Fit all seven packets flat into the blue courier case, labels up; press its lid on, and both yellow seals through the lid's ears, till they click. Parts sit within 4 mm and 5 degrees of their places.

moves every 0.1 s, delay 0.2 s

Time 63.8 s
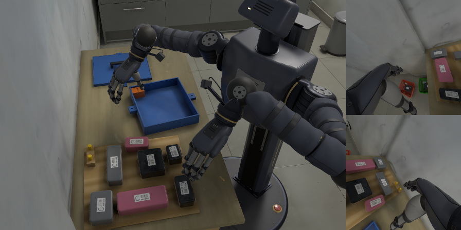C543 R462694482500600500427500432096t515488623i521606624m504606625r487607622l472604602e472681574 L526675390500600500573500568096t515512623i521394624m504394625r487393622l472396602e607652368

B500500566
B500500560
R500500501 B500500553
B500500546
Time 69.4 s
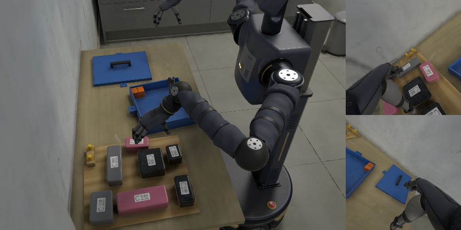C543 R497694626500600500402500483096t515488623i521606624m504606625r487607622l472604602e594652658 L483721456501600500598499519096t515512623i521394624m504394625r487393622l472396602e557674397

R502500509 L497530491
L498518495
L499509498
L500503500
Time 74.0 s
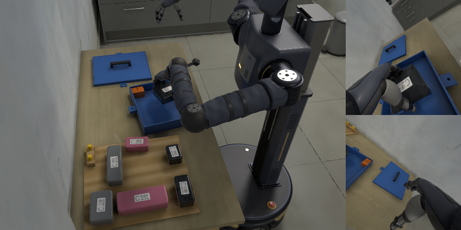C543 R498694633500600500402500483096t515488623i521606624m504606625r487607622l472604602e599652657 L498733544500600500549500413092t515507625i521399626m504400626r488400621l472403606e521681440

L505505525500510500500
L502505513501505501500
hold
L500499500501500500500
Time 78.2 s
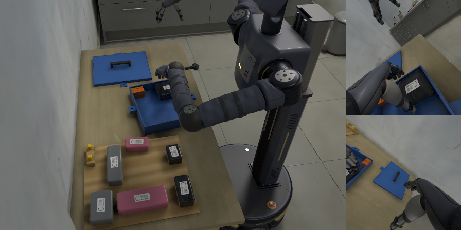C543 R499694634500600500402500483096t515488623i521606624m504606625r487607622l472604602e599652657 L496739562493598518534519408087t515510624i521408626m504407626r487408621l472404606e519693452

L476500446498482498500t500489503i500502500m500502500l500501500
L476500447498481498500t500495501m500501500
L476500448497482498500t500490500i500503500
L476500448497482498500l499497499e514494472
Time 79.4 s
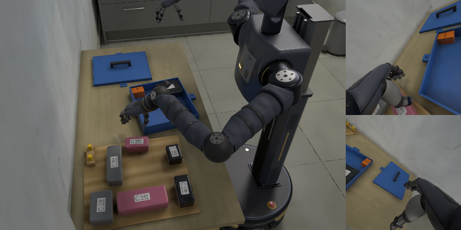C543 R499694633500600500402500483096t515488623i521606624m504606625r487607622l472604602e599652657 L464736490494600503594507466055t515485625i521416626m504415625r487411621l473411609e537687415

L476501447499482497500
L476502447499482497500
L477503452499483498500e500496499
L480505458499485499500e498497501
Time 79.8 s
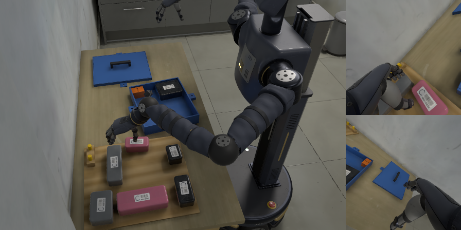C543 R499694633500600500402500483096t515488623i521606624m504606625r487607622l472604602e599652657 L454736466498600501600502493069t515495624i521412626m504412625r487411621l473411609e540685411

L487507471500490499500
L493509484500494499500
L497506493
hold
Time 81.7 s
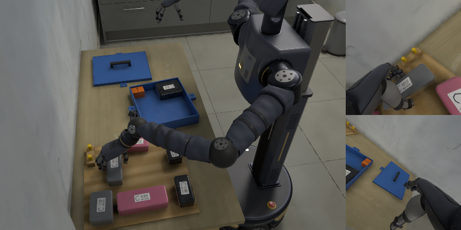C543 R499694633500600500402500483096t515488623i521606624m504606625r487607622l472604602e599652657 L446749449500600500599500512069t515495624i521411626m504412625r487411621l473411609e540690412

Lt500490500i500511500m500507500r500506500l499506499
Lt500495500i500500499m500500499r500501500
Lt501483498i500505499m500502499r500501500
Lt501472494i500510498m500505498r500503500
Lt501471494i500513499m501508499
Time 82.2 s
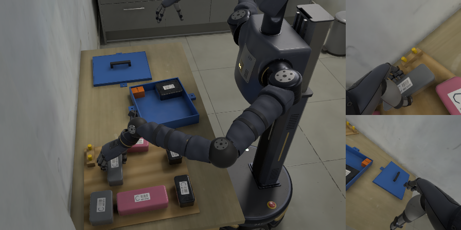C543 R499694633500600500402500483096t515488623i521606624m504606625r487607622l472604602e599652657 L446749449500600500599500512054t515488625i521420626m504420626r487421622l472421609e540690412

L500498500t501471493i500516498m501511498l500502500
L500489500i500517498
L501478501500501500500
L506466507500507500500e504482492
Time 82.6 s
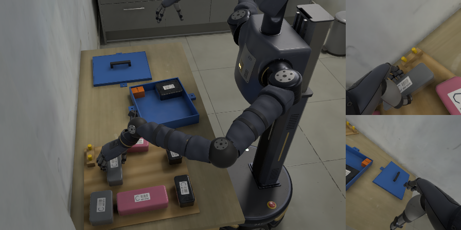C543 R499694633500600500402500483096t515488623i521606624m504606625r487607622l472604602e599652657 L446749449500600500599500512051t516485624i521419625m504419625r487420622l472422609e540690412

L512461515500516500500
L519470525500526500500
L525486532500533500500
L527496534500535500500
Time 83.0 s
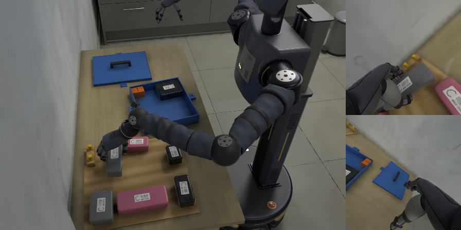C543 R499694633500600500402500483096t515488623i521606624m504606625r487607622l472604602e599652657 L449736452499600500600501500051t516485624i521419625m504419625r487420622l472423609e542683409

L527499535500536499500
L527499535501537499500t499471494r501505499
L527500535501537500500e496503504
L527501535500536500500e493503507
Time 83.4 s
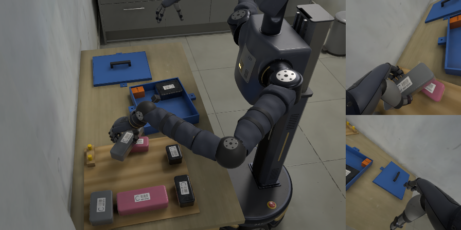C543 R499694633500600500402500483096t515488623i521606624m504606625r487607622l472604602e599652657 L460732467500600499587500450051t516485624i521419625m504419625r487420622l472423609e545683407

L526500535500536499500
L527500536501537499500
L527500535501537499500
L527500535500536499500
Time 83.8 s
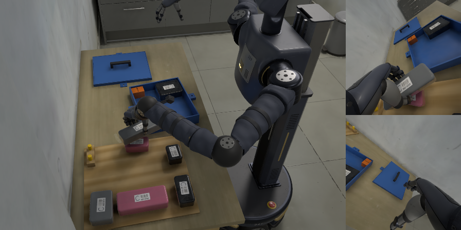C543 R499694633500600500402500483096t515488623i521606624m504606625r487607622l472604602e599652657 L472732482499600499547500412051t515486625i521420626m504420625r488420622l472423609e542685410

L527500535500536500500e480504525
L527500535500536500500e479502528
L527500535500536500500e479502531
L527500535500536499500e479502535
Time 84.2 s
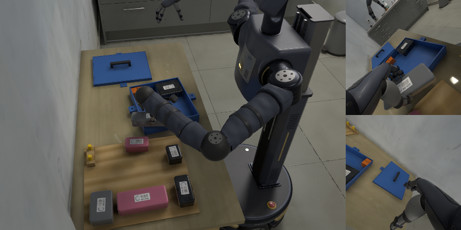C543 R499694633500600500402500483096t515488623i521606624m504606625r487607622l472604602e599652657 L483732498500600500493500400051t515486625i521420626m504420625r488420622l472423609e534688419

L527499535500536499500t501470493i499515498m500510498e479503540
L526500535500536500500e481501542
L526501534500536500500e483499544
L525502532500533500500e486499543
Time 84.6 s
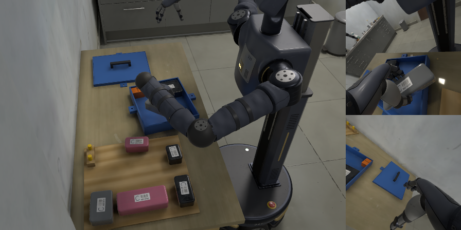C543 R499694633500600500402500483096t515488623i521606624m504606625r487607622l472604602e599652657 L494732512500600500447500415051t515486625i521420626m504420625r488420622l472423609e525689434

L523503529500530500500e490500540
L517504521500522500500
L510505513500513500500
L505504505500506500500
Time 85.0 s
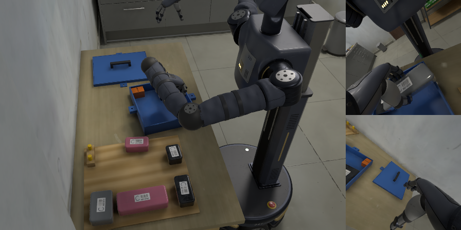C543 R499694633500600500402500483096t515488623i521606624m504606625r487607622l472604602e599652657 L506733528500600500409500459051t515486624i521420626m504420625r488420622l472423609e518689453

hold
L500500500
hold
L500500500
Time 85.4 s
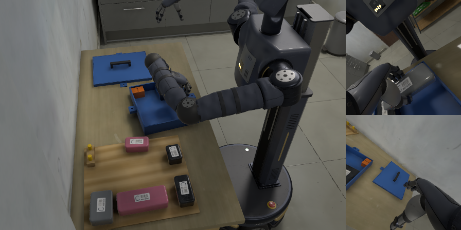C543 R499694633500600500402500483096t515488623i521606624m504606625r487607622l472604602e599652657 L509735531500600500404500470051t515486624i521420626m504420625r488420622l472423609e518690458

L500503500500501500500
L500509499500502500500
L501517499
L500523500
L500525500
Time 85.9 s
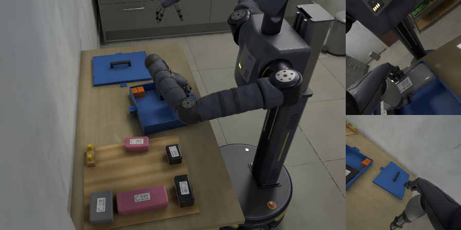C543 R499694633500600500402500483096t515488623i521606624m504606625r487607622l472604602e599652657 L509737531500600500404500472051t515486624i521420626m504420625r488420622l472423609e518691458

L500522500
L501514500
L500506500
L500502500
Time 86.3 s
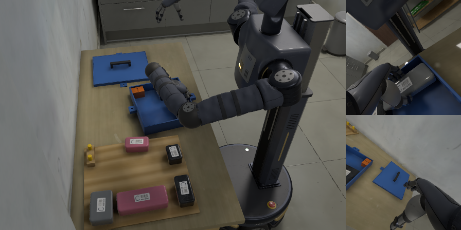C543 R499694633500600500402500483096t515488623i521606624m504606625r487607622l472604602e599652657 L509747531500600500404500472051t515486624i521420626m504420625r488420622l472423609e519696459

hold
hold
L500500500500500499500t501477496i500512499m500507499r500503500e499497500
L500499500501500497500t500492500i500504500m500503500r500501500
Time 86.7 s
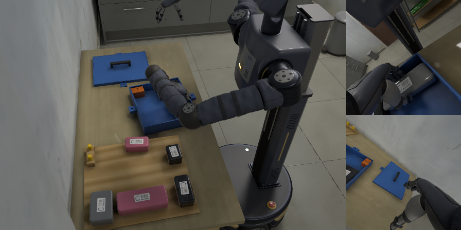C543 R499694633500600500402500483096t515488623i521606624m504606625r487607622l472604602e599652657 L509749531500600500404500472051t515486624i521420626m504420625r488420622l472423609e519697459

L498496499503500491500t500501500i500499500m500499500r500499500l500499500
L497493498505500484500t500502500i500498500m500498500r500498500l500497500
L498492498505500481500t500502500i500496500m500496500r500496500l500496500e499500511
L502493500505500483500t500503500i500496500m500496500r500495500l500495500e498498511
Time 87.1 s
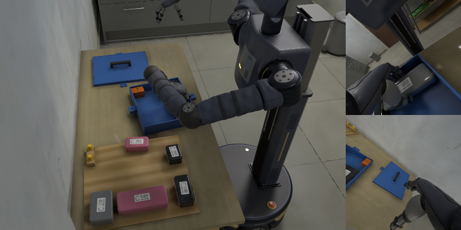C543 R499694633500600500402500483096t515488623i521606624m504606625r487607622l472604602e599652657 L509749531506600502404507472054t515488625i521419626m504419626r488420622l472423609e519697460

L512496504503500490500t500505500i500498500m500498500r500497500l501496500e501503503
L521499506t500503500l501497500e501505496
L518500505l501496500
L509500503t499498500l500496500
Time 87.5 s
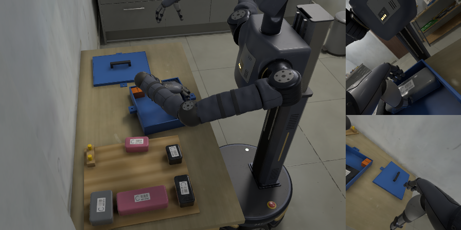C543 R498694633500600500402500483096t515488623i521606624m504606625r487607622l472604602e599652657 L511746532529595509409531473062t515492625i521415626m504415626r488415622l472417610e519698464

L503500501
L501500500
Lt500497500
Lt500497499
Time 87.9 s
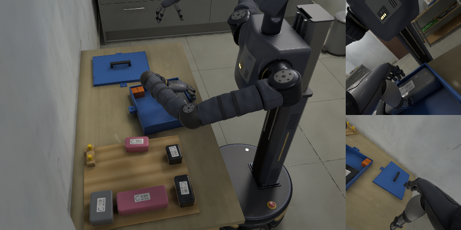C543 R499694633500600500402500483096t515488623i521606624m504606625r487607622l472604602e599652657 L516746534529595509409531473063t515493625i521415626m504415626r488415622l473413609e520699462

Lt500497499
Lt500497499
L500498500t500502500i500496500m500496500r500495500l500497499
L500490500t500513501i500488500m500487500r500487500l500490496
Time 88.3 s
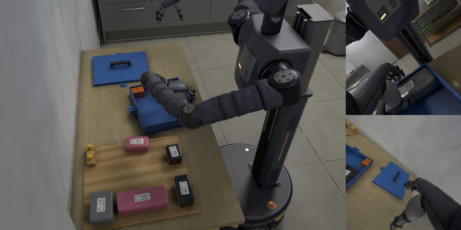C543 R499694633500600500402500483096t515488623i521606624m504606625r487607622l472604602e599652657 L516746534530595509409531473061t515491624i521415626m504415626r488415622l473413610e520699462

L499482497t500516501i500487500m500487500r500487500l500490496
L494479481499494501500t500511500r500491500l500492497
L488481462499487503500
L484488449499483503500e511490442
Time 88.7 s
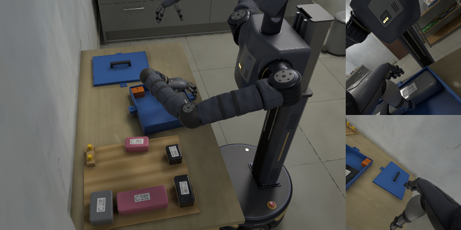C543 R499694633500600500402500483096t515488623i521606624m504606625r487607622l472604602e599652657 L516740532529595509409531472087t515505625i521403626m504403626r488403622l473403606e519698461

R500499498 L483495443499481503500e517491440
L483499442498481503500e522493444
L482500443497481503500e525494450
L482500444497481503500e527494455
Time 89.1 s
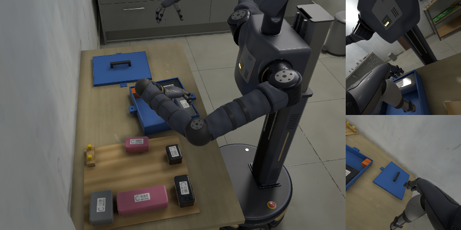C543 R499694633500600500402500483096t515488623i521606624m504606625r487607622l472604602e599652657 L510736513522597513416526452089t515506624i521401626m504402626r487401622l472401605e524694437

L482500444497481503500e527493460
L482500443497481503500e526491465
L482500443497481502500
L482500443496480502500
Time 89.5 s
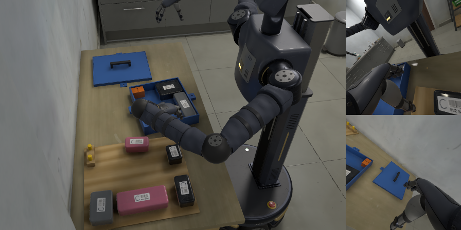C543 R499694633500600500402500483096t515488623i521606624m504606625r487607622l472604602e599652657 L500736485512598515436519426089t515506624i521401626m504402626r487401622l472401605e536691417

L482500444496481502500
L482500444496481502500
L482500444496481502500e517491485
L481500444495481501500e513490489
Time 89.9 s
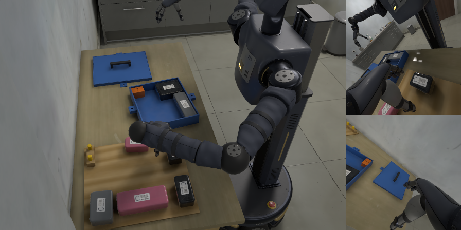C543 R499694633500600500402500483096t515488623i521606624m504606625r487607622l472604602e599652657 L492736459505599512460513409089t515506624i521401626m504402626r487401622l472401605e548688405

L481500444495481501500e510493492
L481501444496481501500e507496495
L482501445496481501500e502496497
L483504449495482500500e499496500
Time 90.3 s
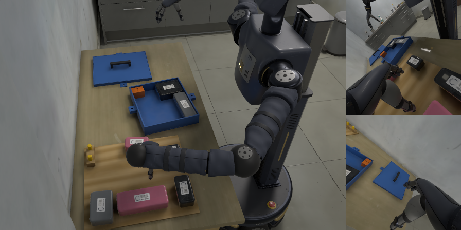C543 R499694633500600500402500483096t515488623i521606624m504606625r487607622l472604602e599652657 L484736434501600507489507401089t515506624i521401626m504402626r487401622l472401605e554685400

L485506456496484500500e495498502
L489507470497489500500
L493509483498494500500
L497506493
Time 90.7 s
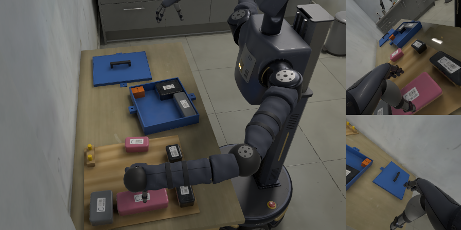C543 R499694633500600500402500483096t515488623i521606624m504606625r487607622l472604602e599652657 L478738414500600502513502401089t515506624i521401626m504402626r487401622l472401605e554684400

hold
hold
hold
hold
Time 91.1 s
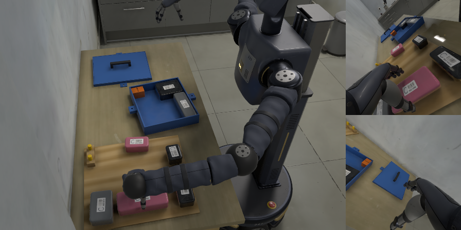C543 R499694633500600500402500483096t515488623i521606624m504606625r487607622l472604602e599652657 L476740410500600501518501402089t515506624i521401626m504402626r487401622l472401605e552684401

L500508500
L500516500499499500500
L501520500
L501519500
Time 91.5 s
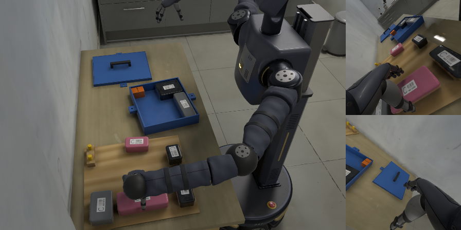C543 R499694633500600500402500483096t515488623i521606624m504606625r487607622l472604602e599652657 L476742410500600500518500402089t515506624i521401626m504402626r487401622l472401605e552685401

L500513500
L500506500
hold
hold
